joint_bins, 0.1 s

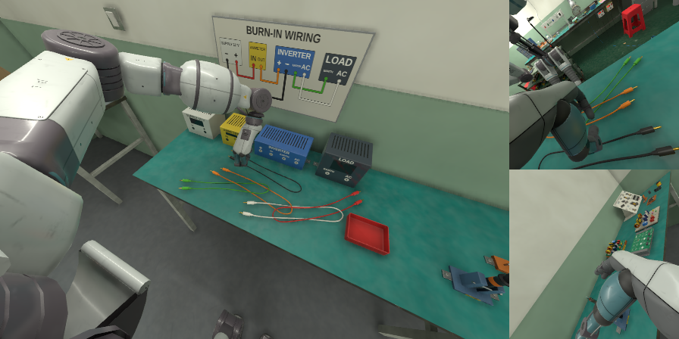R joints -7 9 70 144 71 -58 70, 361 -541 302, 87 45 -19, 43 -89 -13, 119, tips 21 -14 152, 30 130 154, 6 130 155. L joints 117 49 -113 95 -67 89 45, 622 287 77, 11 -2 -99, 99 7 11, 6, tips 24 -40 133, 27 -77 135, 8 -54 93. Torso joints 469. Base. Head 26 51. Camera 191 33 623, 57 28 -77, 44 -90 0

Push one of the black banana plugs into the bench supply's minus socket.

128 128 128 128 128 128 128 255 128 128 128 128 128 128 128 128 128 130 129 124 127 125 136 125 13 128 128 128 128 128 128 128 128 128 128 128 128 128 128 128
